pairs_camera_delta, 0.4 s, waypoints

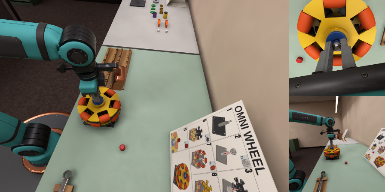R -182 3 560, -5 60 80, -9 -80 59, 16. Camera 581, 5 -60 -80

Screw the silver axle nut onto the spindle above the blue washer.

position x=+0 y=+0 z=+1 rotation rx=-2.9 ry=+34.5 rz=+45.7 grip=-16
